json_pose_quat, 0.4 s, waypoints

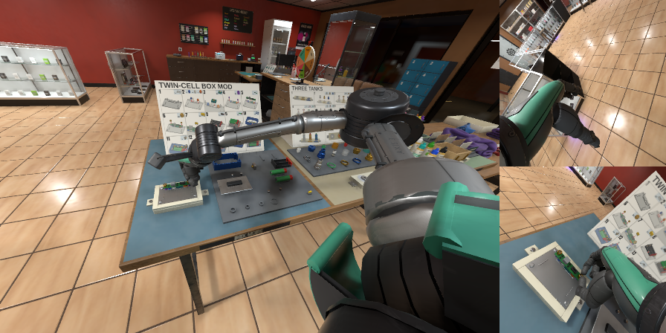R 535 -195 36, 5 1 -100, 100 -4 5, 0, tips 17 36 106, 19 56 108, 7 45 72, -9 41 65, -21 40 59. L 477 359 298, 0 0 -100, -85 -53 0, 96, tips 15 12 123, 21 -106 124, 4 -106 125, -13 -107 122, -28 -104 102. Base. Head -40 30. Camera 130 -59 400, 59 -56 -59, -64 -76 9
{"right": {"position": [0.535, -0.195, 0.036], "rotation": [0.017, 0.721, 0.692, 0.022], "gripper": 0.000, "thumb": [0.017, 0.036, 0.106], "index": [0.019, 0.056, 0.108], "middle": [0.007, 0.045, 0.072], "ring": [-0.009, 0.041, 0.065], "little": [-0.021, 0.040, 0.059]}, "left": {"position": [0.477, 0.359, 0.298], "rotation": [0.000, -0.875, 0.484, -0.001], "gripper": 0.096, "thumb": [0.015, 0.012, 0.123], "index": [0.021, -0.106, 0.124], "middle": [0.004, -0.106, 0.125], "ring": [-0.013, -0.107, 0.122], "little": [-0.028, -0.104, 0.102]}, "base": [0.000, 0.000, 0.000], "head": [-0.704, 0.522]}

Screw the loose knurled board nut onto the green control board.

{"right": {"position": [0.534, -0.195, 0.035], "gripper": 0.003, "thumb": [0.011, 0.034, 0.105], "index": [0.024, 0.058, 0.108], "middle": [0.007, 0.045, 0.071], "little": [-0.020, 0.040, 0.058]}, "left": {"position": [0.477, 0.360, 0.297]}}
